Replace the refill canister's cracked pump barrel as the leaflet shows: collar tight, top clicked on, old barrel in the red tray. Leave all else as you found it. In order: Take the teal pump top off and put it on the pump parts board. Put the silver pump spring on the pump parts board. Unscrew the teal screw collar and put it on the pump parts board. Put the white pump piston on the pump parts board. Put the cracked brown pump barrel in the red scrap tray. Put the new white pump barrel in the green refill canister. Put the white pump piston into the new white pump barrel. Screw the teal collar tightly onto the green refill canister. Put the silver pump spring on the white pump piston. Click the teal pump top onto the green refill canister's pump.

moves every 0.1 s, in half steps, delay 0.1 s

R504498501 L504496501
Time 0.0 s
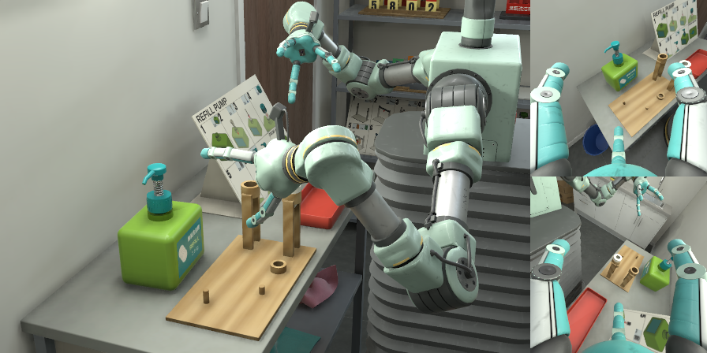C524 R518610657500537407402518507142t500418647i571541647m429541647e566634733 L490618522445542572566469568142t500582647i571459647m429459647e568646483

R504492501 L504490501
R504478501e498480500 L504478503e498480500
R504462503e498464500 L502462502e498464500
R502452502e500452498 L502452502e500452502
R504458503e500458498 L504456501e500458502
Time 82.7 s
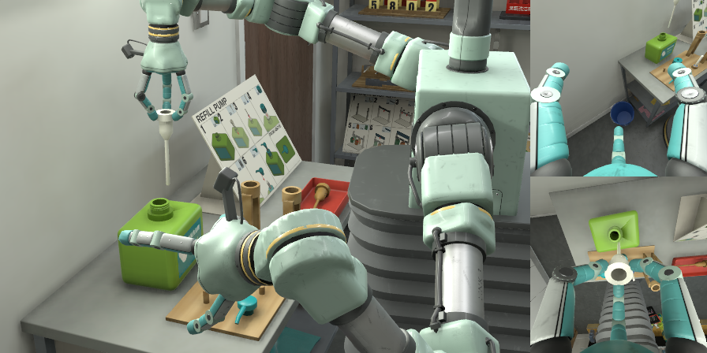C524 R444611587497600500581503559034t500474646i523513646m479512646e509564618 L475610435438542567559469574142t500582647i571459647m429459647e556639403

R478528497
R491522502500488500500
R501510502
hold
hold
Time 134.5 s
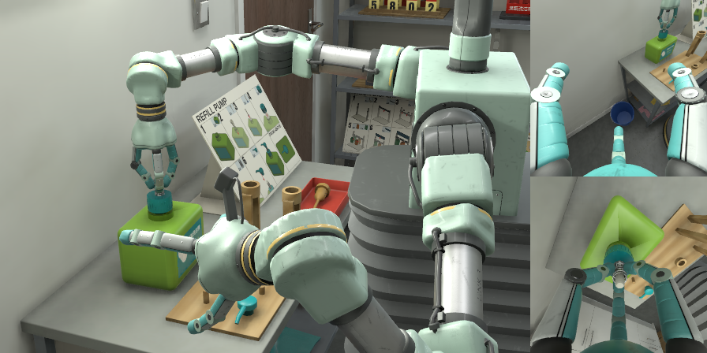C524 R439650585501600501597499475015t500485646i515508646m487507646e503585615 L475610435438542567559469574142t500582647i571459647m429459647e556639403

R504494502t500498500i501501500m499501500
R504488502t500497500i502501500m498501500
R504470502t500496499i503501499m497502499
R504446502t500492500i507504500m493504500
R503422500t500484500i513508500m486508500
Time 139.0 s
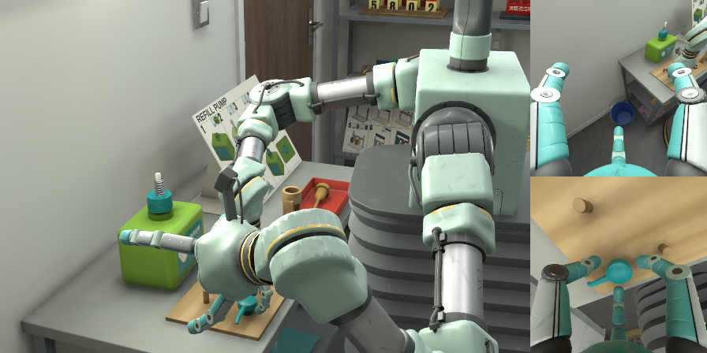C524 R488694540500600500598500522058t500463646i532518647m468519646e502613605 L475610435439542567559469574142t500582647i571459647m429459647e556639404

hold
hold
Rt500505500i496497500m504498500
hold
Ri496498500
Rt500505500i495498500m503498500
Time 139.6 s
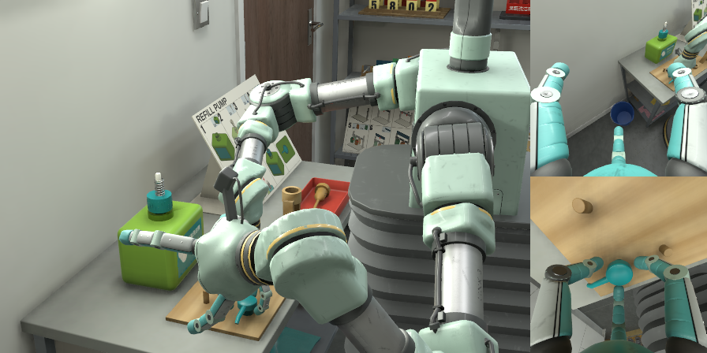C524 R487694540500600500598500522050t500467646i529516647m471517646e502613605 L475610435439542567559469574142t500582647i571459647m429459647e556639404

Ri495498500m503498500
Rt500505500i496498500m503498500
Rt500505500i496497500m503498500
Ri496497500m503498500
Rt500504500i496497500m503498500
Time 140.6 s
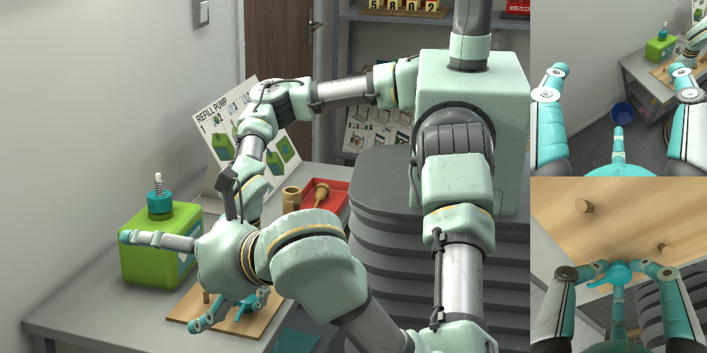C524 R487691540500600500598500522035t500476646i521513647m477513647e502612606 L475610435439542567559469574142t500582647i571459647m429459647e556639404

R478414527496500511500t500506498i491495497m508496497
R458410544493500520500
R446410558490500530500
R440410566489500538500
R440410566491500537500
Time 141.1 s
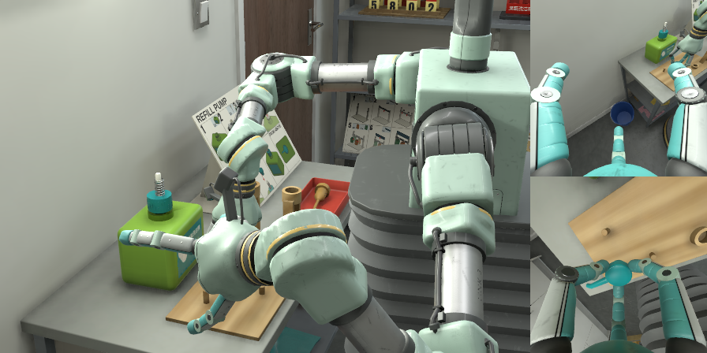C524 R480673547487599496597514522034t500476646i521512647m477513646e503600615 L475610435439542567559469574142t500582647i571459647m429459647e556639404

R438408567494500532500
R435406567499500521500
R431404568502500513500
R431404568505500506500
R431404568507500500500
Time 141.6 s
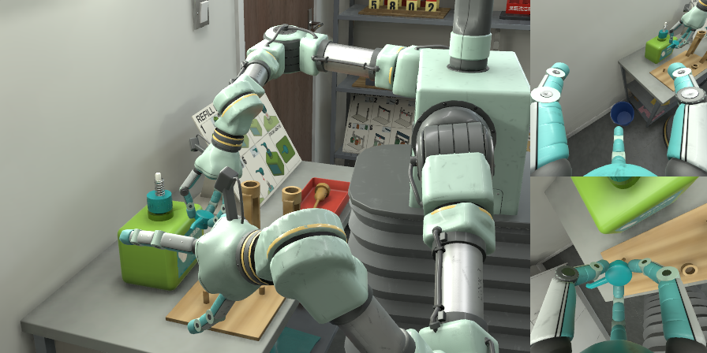C524 R465654562468595493592532521034t500476646i521512647m477513646e509588630 L475610435438542567559469574142t500582647i571459647m429459647e556639404

R431406568507500490500
R430408566509500476500
R433412564507500467500t500507497i490494495m509495496
R438418557507500462500t500508497i489493495m510494496
R444424552503500465500t500509496i488492494m511494495
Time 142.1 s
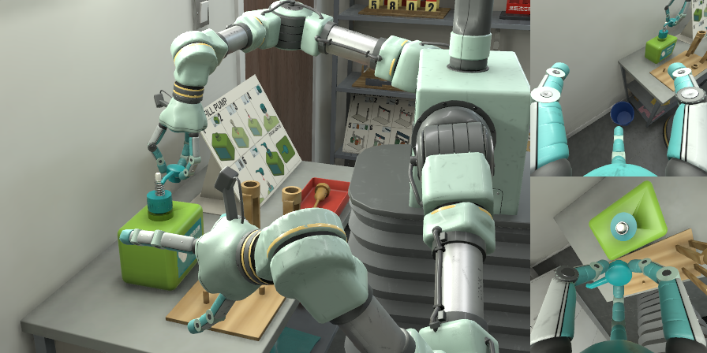C524 R450635576482598499596518523033t500476646i521512646m477513646e510574629 L475610435438542567559469574142t500582647i571459647m429459647e556639404

R449430549504500472500
R454442545503500480500t500508497i490494495m510495496
R468476534t500506498i492495497m507496498
R483512521
R496530511500500500500
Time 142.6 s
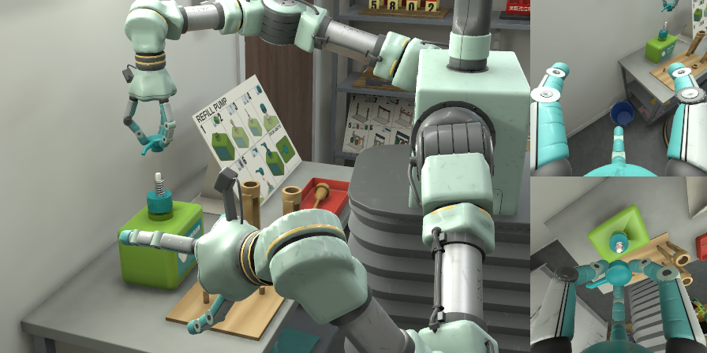C524 R440624585500600500597500523034t500476646i521512646m477513646e506567613 L475610435438542567559469574142t500582647i571459647m429459647e556639404

R499526506m508496497
R502512503
hold
hold
hold
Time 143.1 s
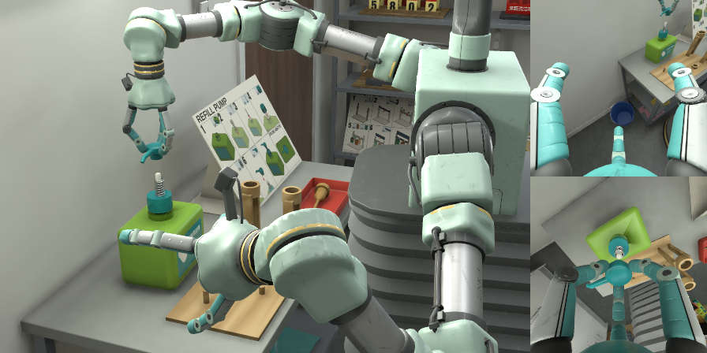C524 R439628586500600500597500523034t500476646i521512647m477513646e505570613 L475610435439542567559469574142t500582647i571459647m429459647e556639404

hold
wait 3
R507498502
hold
hold
R504498502
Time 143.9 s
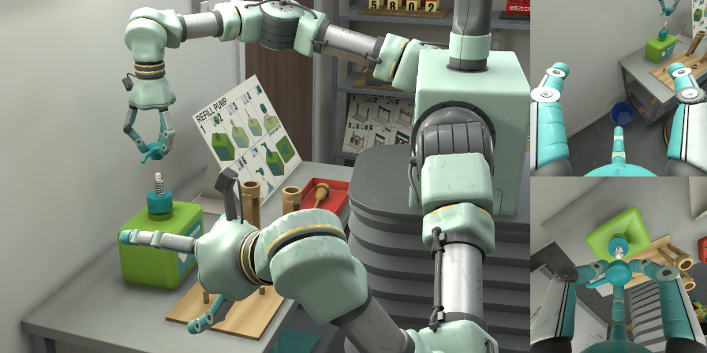C524 R440628586499600500597500523034t500476646i521512647m477513646e505570613 L475610435439542567559469574142t500582647i571459647m429459647e556639404

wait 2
R501520502500496500500t500507497i490494496m510495496
R502538503500494500500t500510496i487492494m513493494
R502548503t500511496i486491494m513492494
R502542503
R502530503
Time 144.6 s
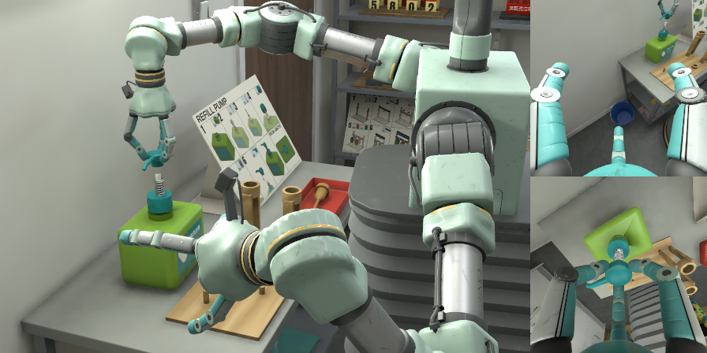C524 R439634586500600500597500525033t500476646i521512646m478513646e505573614 L475610435438542567559469574142t500582647i571459647m429459647e556639404

R504524502
R504512502
hold
hold
Rt500512495i486491493m514492494
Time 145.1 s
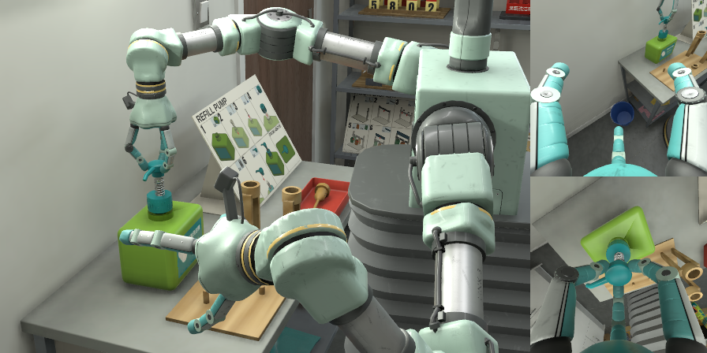C524 R439638586499600500597500525033t500476646i521512647m477513646e504576615 L475610435438542567559469574142t500582647i571459647m429459647e556639404

Rt500513495i484490492m516491493
R504502502t500516493i481488489m519490490
R504512502
R504520502m519490491
R504520502i481489490
R504516502
hold
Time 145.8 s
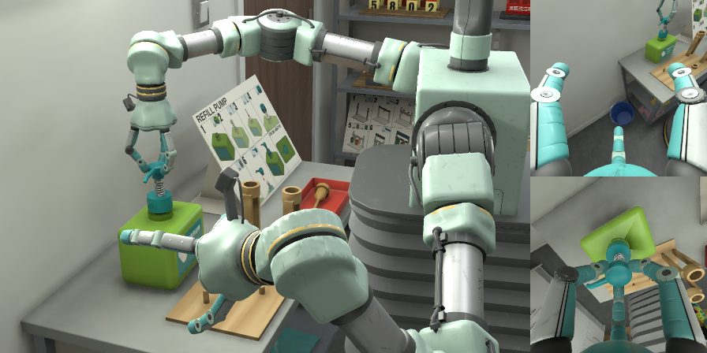C524 R439640586499600500597501525032t500477646i521511646m478513645e504577615 L475610435438542567559469574142t500582647i571459647m429459647e556639404

hold
hold
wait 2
R504496502t500514494i482490491m517490492
R504486502t500513495i484491493m515491494
R504476502t500512495i485492493m514492494
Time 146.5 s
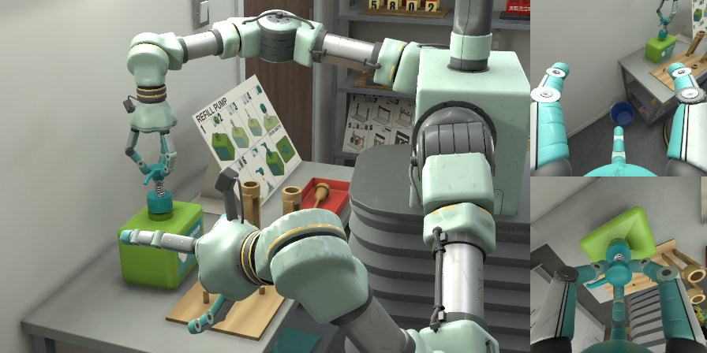C524 R439641586499600500597501525032t500477646i521511646m478513645e504578615 L475610435438542567559469574142t500582647i571459647m429459647e556639404

R503470500t500509497i488493495m511493496
R504476502t500507498i491495497m508495497
hold
R504494502i492495497
Rt500507497
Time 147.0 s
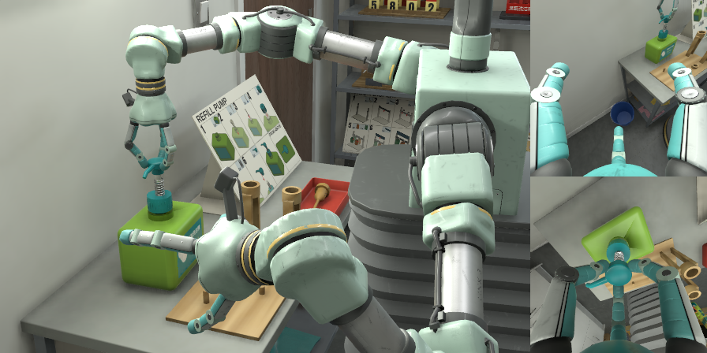C524 R439637586499600500597500525033t500476647i521512647m477513646e505575615 L475610435438542567559469574142t500582647i571459647m429459647e556639404

Rm508496497
hold
R504506502
R504512502
R504518502
R504518502
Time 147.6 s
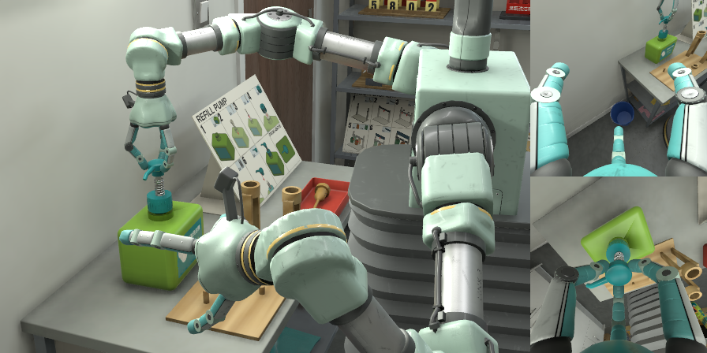C524 R439638586500600500597500525033t500476646i521512647m477513646e504576615 L475610435438542567559469574142t500582647i571459647m429459647e556639404

hold
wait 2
Rt500505498i494496497m505496498
Rt500502499i498499499m502499499
R501494502t500499500i501500500m499500500
R502488503t500498500i502501500m498501500
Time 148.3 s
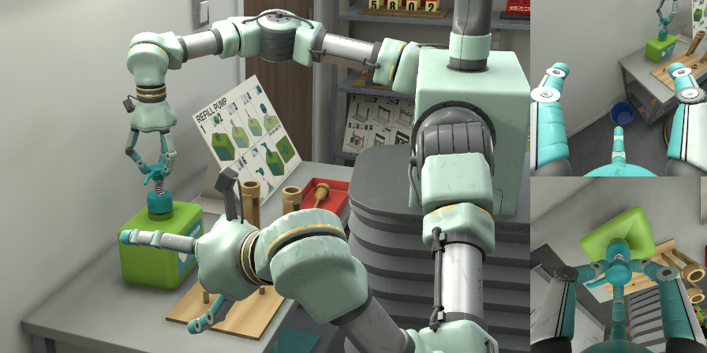C524 R439640586499600500597500525035t500475646i521512647m477513646e504577615 L475610435438542567559469574142t500582647i571459647m429459647e556639404

R504468502t500497500i503502500m497502500
R507444502t500496500i504502500m497502500
R518422501499500508500t500488500i511506500m490506500
R531412501498500517500t500481500i517510500m483510500
R551424504499500528500t500478500i520512500m481511500
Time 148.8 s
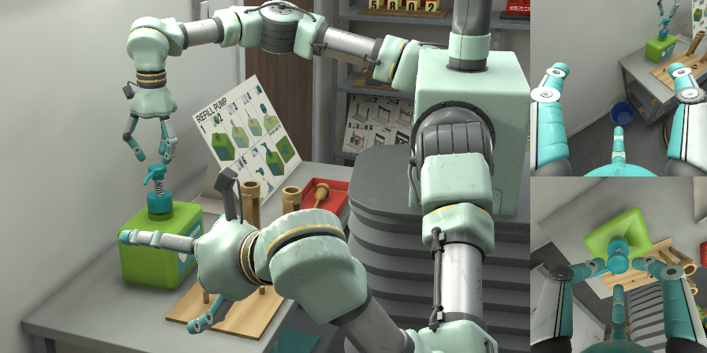C524 R440631586497600500597502525051t500466647i529516647m470517646e505573615 L475610435439542567559469574142t500582647i571459647m429459647e556639404

R565440506499500536500t500484500m487508500
R572456506499500541500
R572460503496500541500
R561468501497500535500
R550474500498498527500
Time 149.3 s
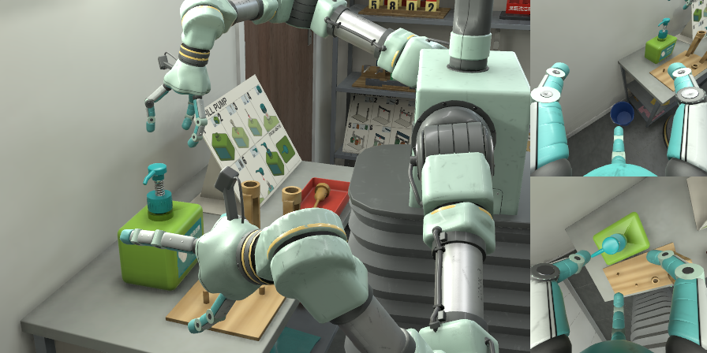C524 R452619587470595500592529525090t500447647i546526647m454527646e518564636 L475610435439542567559469574142t500582647i571459647m429459647e556639404

R530484500499498516500
hold
hold
hold
hold
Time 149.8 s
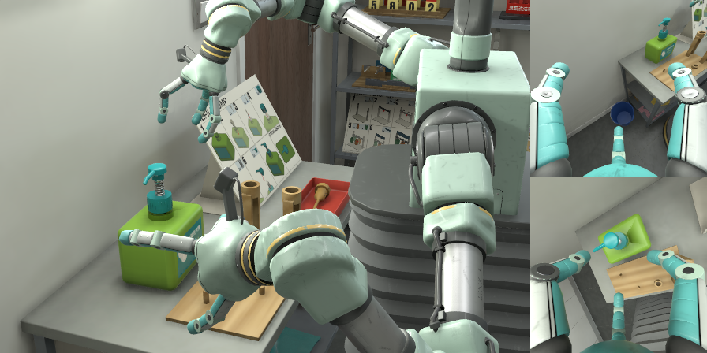C524 R457617586461592499589538526090t500447647i546527647m454527646e523563643 L475610435439542567559469574142t500582647i571459647m429459647e556639404

hold
hold
hold
hold
hold
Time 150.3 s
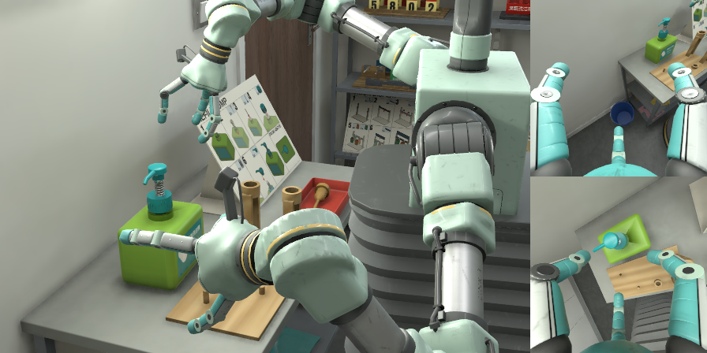C524 R457617586462592499589537526090t500447647i546527647m454527646e523563643 L475610435438542567559469574142t500582647i571459647m429459647e556639404

hold
hold
hold
hold
hold
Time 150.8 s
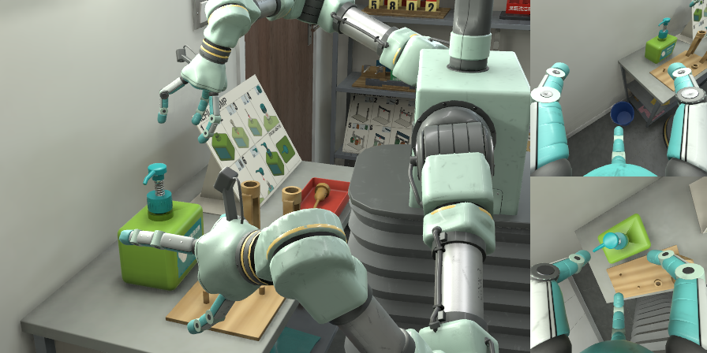C524 R457617586462592499589537526090t500447647i546527647m454527646e523563643 L475610435439542567559469574142t500582647i571459647m429459647e556639404

done
